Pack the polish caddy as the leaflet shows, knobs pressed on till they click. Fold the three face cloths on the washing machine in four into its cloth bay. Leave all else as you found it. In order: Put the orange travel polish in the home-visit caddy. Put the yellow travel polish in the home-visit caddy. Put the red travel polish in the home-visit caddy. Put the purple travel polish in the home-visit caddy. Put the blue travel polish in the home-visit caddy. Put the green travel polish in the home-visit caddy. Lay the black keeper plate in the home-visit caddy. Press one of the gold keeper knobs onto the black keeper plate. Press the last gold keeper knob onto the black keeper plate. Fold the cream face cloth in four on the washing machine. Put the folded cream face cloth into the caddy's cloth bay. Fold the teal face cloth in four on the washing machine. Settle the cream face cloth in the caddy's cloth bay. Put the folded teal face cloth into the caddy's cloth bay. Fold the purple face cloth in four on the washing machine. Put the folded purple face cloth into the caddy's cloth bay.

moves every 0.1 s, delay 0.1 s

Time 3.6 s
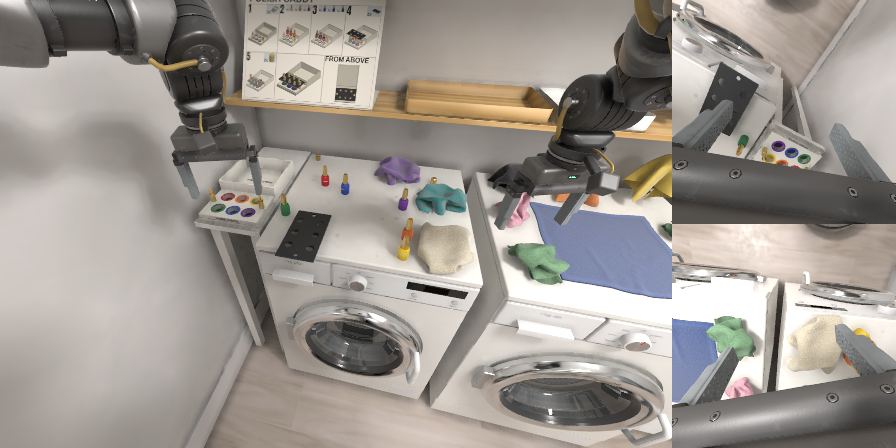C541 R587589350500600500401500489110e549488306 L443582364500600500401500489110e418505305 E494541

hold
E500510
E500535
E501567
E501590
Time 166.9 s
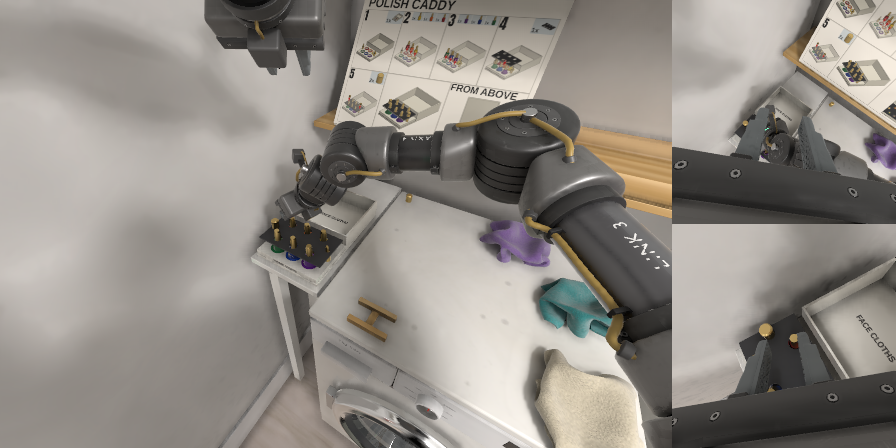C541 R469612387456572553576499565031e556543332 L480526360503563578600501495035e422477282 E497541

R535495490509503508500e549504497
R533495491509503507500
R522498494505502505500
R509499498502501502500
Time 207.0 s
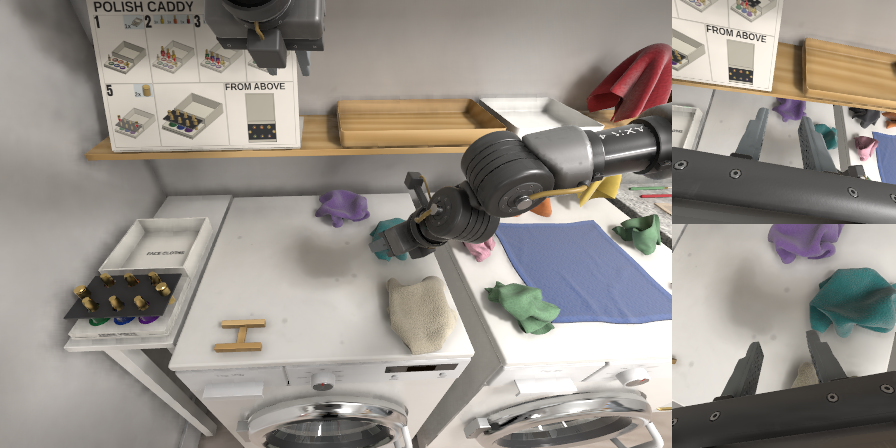C541 R523608354467579552585501552055e602528319 L480526360503563578600501495035e422477282 E497541

R531506459486511492505
R532506459486510492500
R530505461487510493500
R521503473492507495500
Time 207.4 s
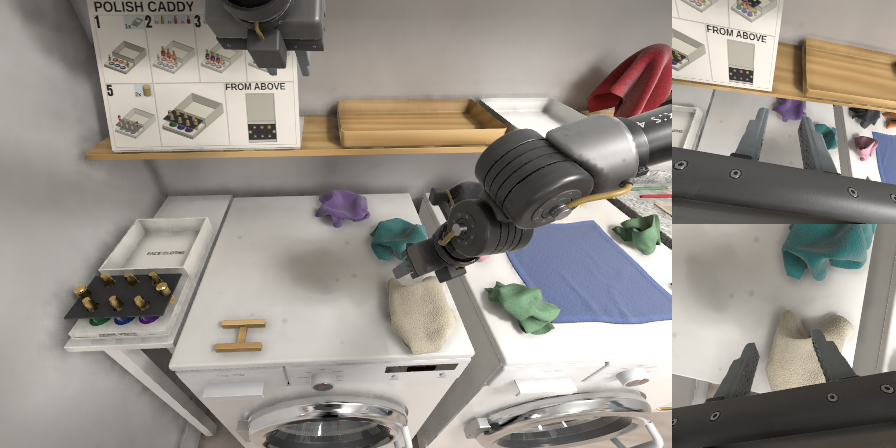C541 R535610338482590541592501540060e601519316 L480526360503563578600501495035e423477282 E497541

hold
hold
hold
R500500500499500500500
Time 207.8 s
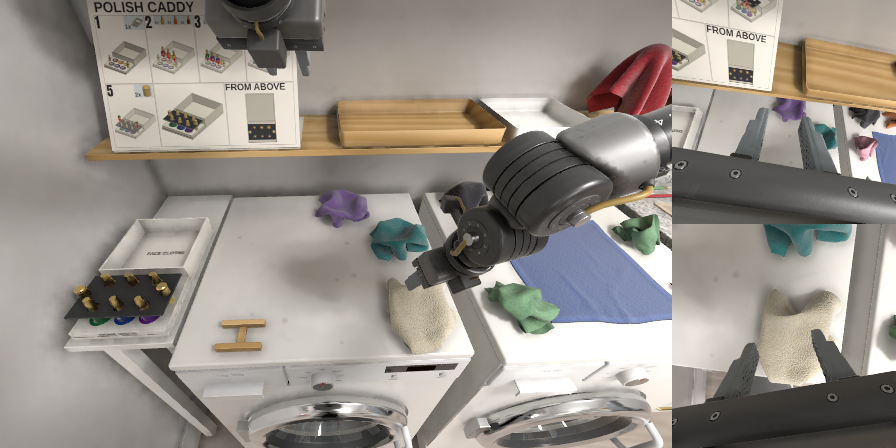C541 R539610334486592537594500535060e601516315 L480526360503563578600501495035e422477282 E497541

hold
hold
hold
hold
hold
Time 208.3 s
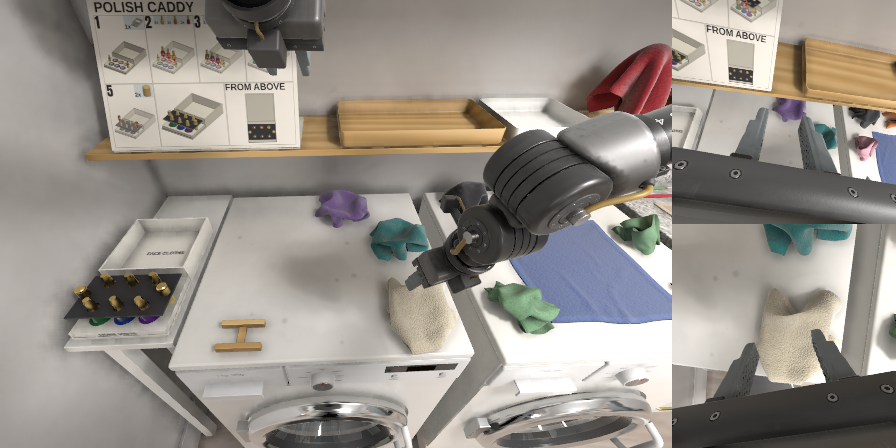C541 R539610333486592536594500535060e601516315 L480526360503563578600501495035e422477282 E497541

R498499500
hold
hold
hold
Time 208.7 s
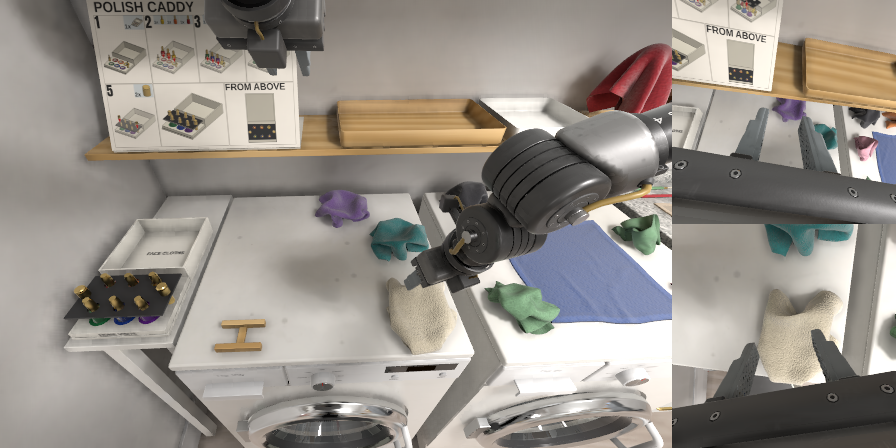C541 R538610333486592536594500535060e600516315 L480526360503563578600501495035e422477282 E497541

R495511509499504500500 L492516498498501500503
R490522519498507499500 L484533496496502500504
R485529525498509499500e472518521 L478543496495503500500
R484528526498510499500 L477544497495503500506
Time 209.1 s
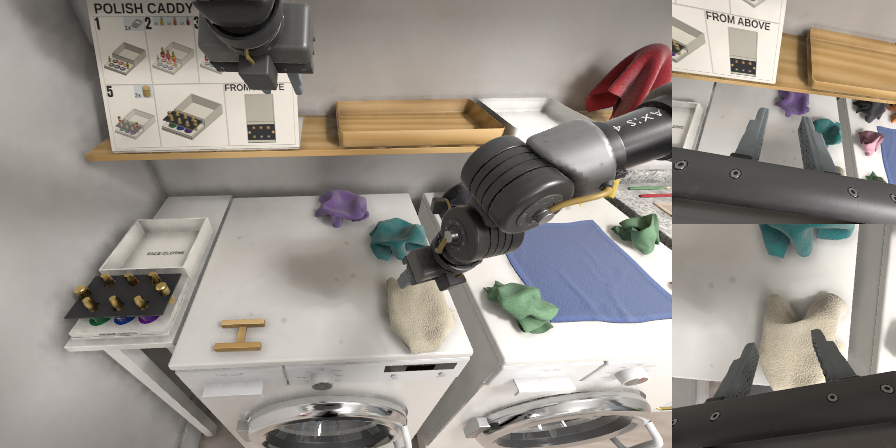C541 R536616338489593536596500530060e596519318 L476534359504565576600501494035e418479285 E497541

R487527523498510499500 L479543495495503501500
R490526519498509500500 L481542493495503501500
R494524514499506500500 L482541493495503501500e477517510
R496523511 L480542494494503500505e477518509
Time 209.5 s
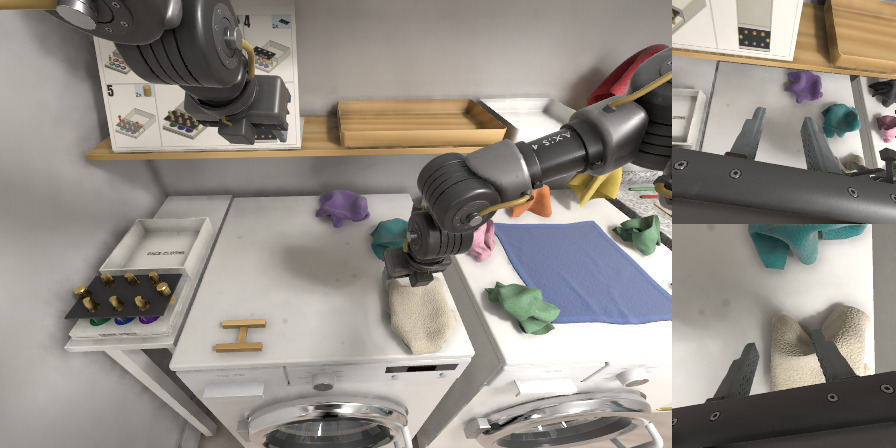C541 R531626347494594534599500517060e587527325 L468551357507570571599501489041e409486290 E497541

R497522508 L479542494494503500500
R498521505 L479542495495503500500
R499521503 L479542494495503501500
R500519502 L480542494495503501504
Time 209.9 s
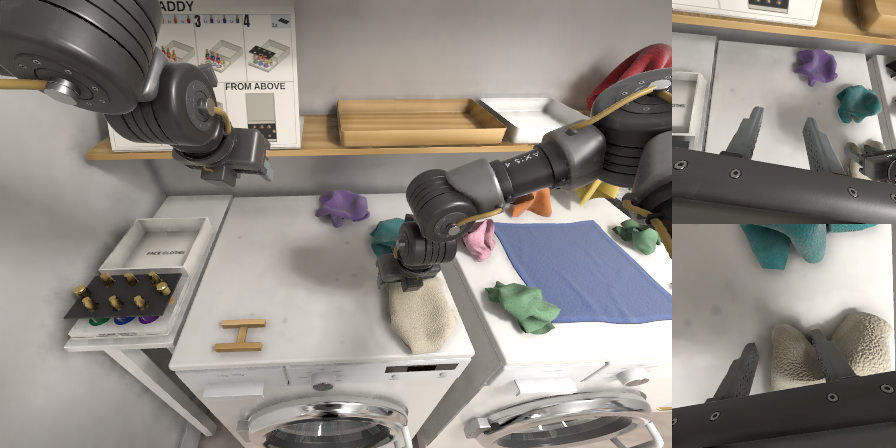C541 R530635350495594534599500516060e584534328 L460567354510575566599500485046e400493294 E497541

R501512501 L480541494495503501500
L481539495495503500500
R500500500 L487526496e486515504
L494511498
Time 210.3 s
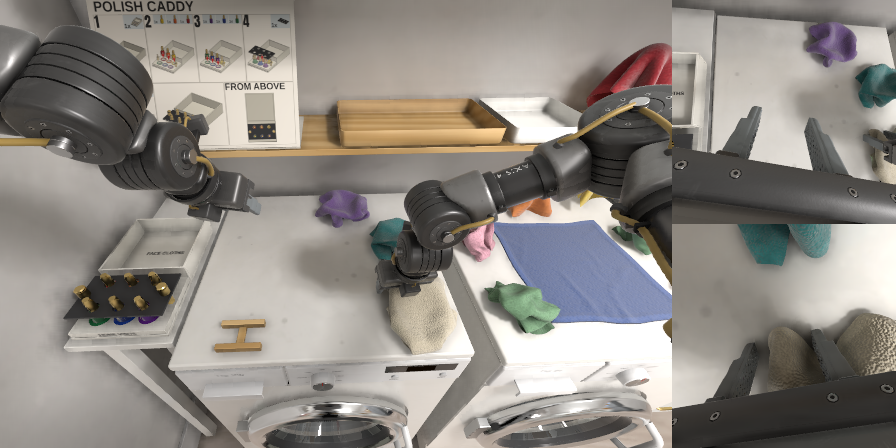C541 R530639350495594534599500516060e584539329 L452583352512579560598500481050e390504298 E497541

hold
hold
hold
hold
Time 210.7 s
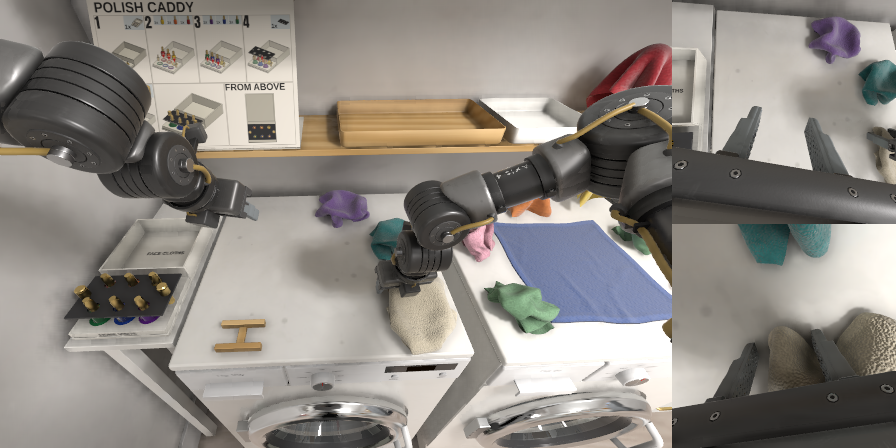C541 R530639350495594534599500516060e583539329 L452585352512579560598500481050e389505298 E497541

hold
L500500501
hold
hold
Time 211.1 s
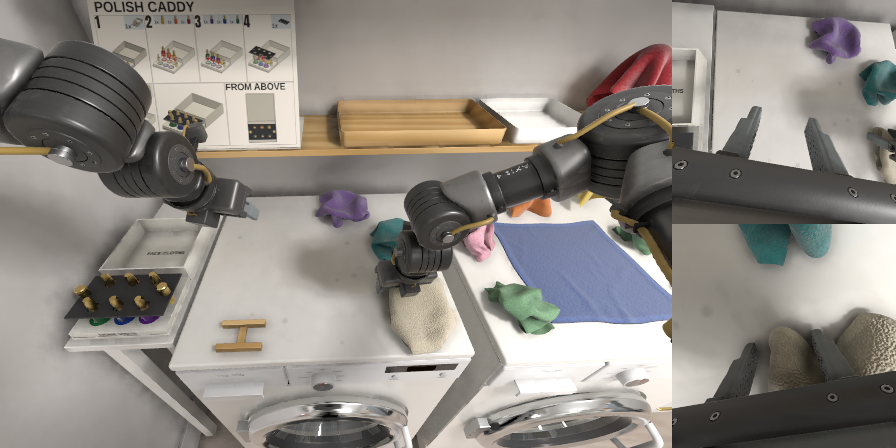C541 R530639350495594534599500516060e584539329 L452585352512579560598500481050e389505298 E497541

hold
hold
R500500500500500500488
hold
hold
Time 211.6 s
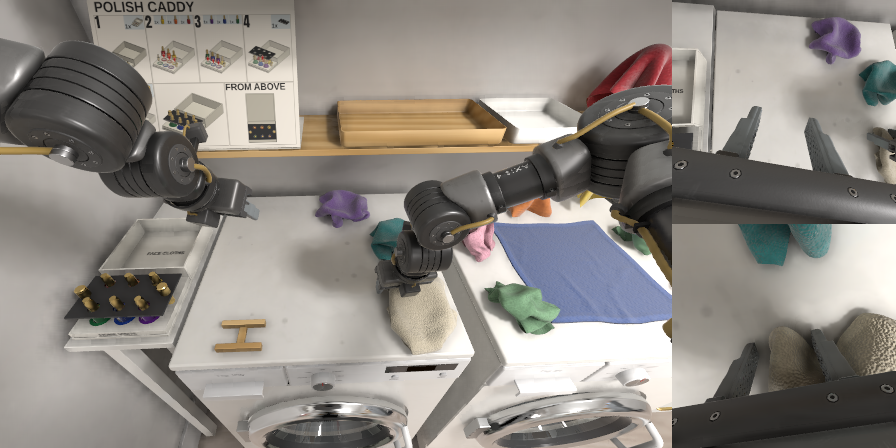C541 R530639350495594534599500516060e584539329 L452585352512579560598500481050e389505298 E497541

hold
hold
hold
R500500500500500500488
hold
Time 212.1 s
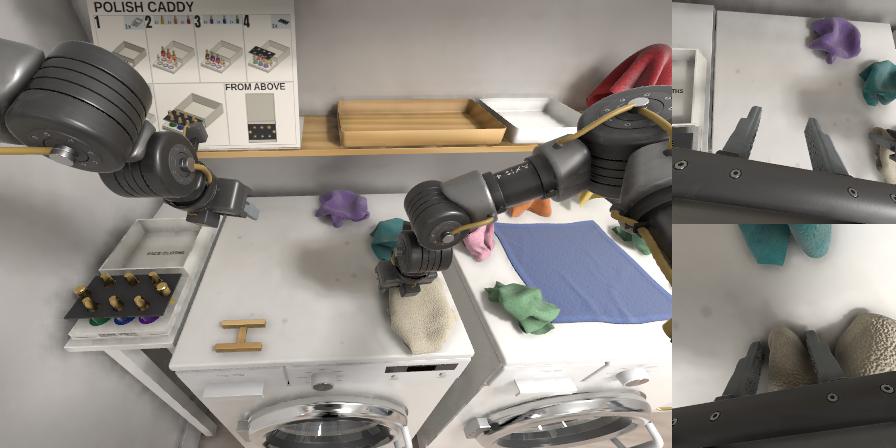C541 R530639350495594534599500516041e584539329 L452585352512579560598500481050e389505298 E497541

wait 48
R500500500500500500490
R500500500500500500490
R500500500500500500490
R500499499500500500497
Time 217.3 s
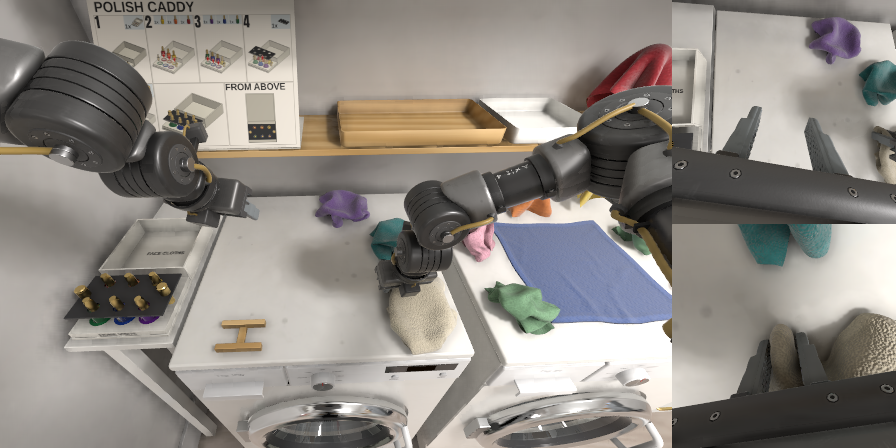C541 R530640350495594534599500516026e584539329 L452585352512579560598500481050e389505298 E497541

hold
R500500500
hold
R500500500500500500490
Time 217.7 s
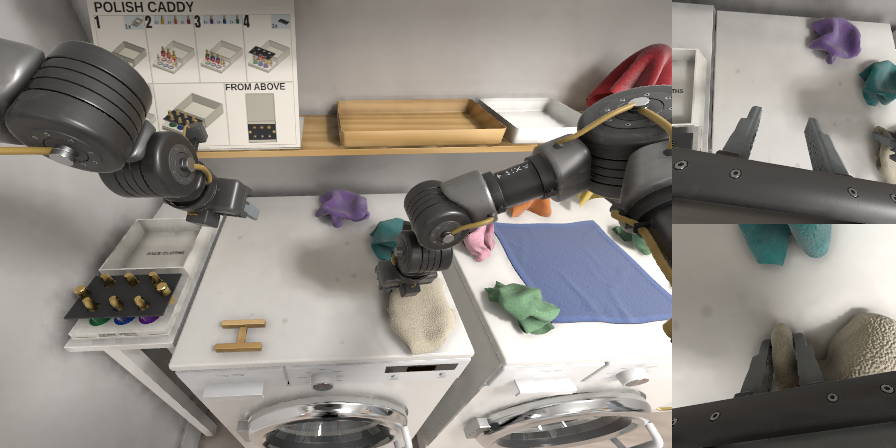C541 R530639350495594534599500516023e584539329 L452585352512579560598500481050e389505298 E497541

hold
R500499500500500500497
R500500500
R500500500500500500494
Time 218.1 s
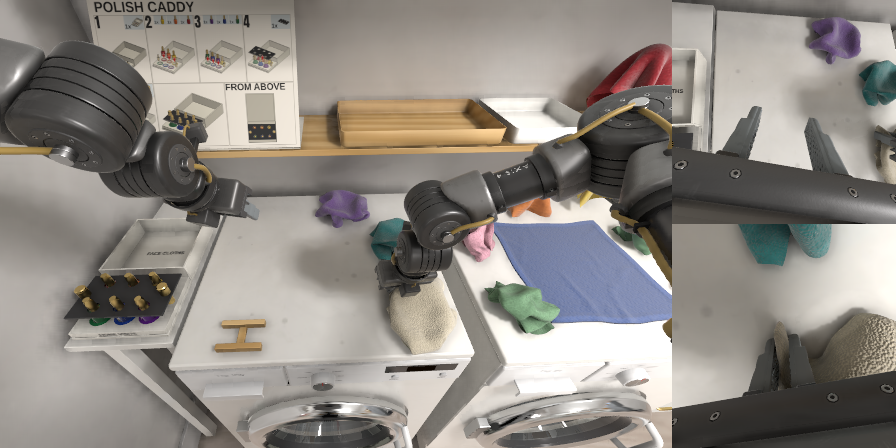C541 R530639350495594534599500516012e584539329 L452585352512579560598500481050e389505298 E497541

R500500500500500500494
hold
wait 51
R499487500
R497474499e498477495
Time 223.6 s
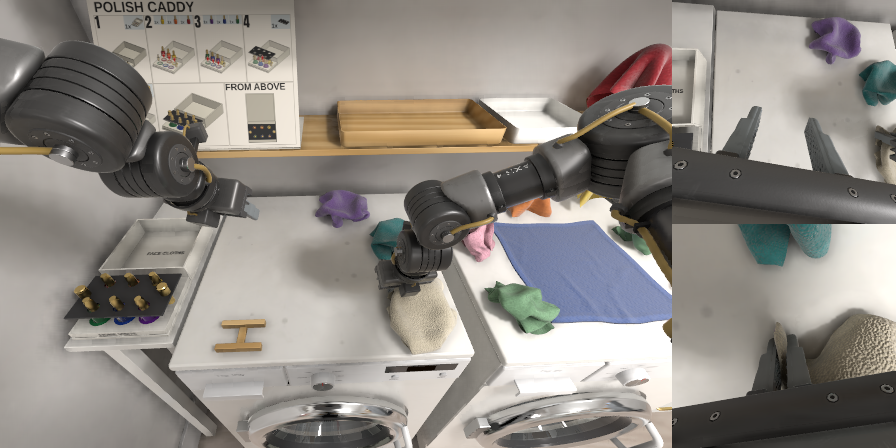C541 R530639350495594534599500516008e584539329 L452585352512579560598500481050e389505298 E497541

R495466499e498470493
R495466499
R494465500
R493465500
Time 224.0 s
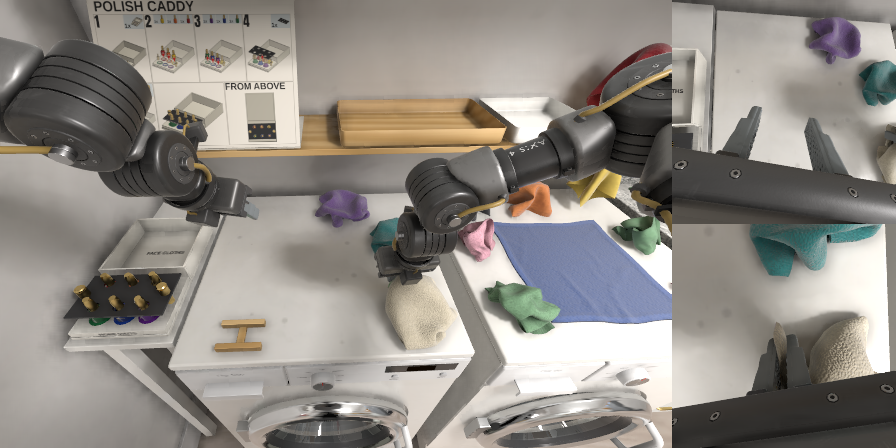C541 R528628350495594534599500516008e583529326 L452584352512579560598500481050e389505298 E497541

R490463501503498501500
R488460502507497502500
R485458502509496502500e496471488
R484457502509496502500e494470487
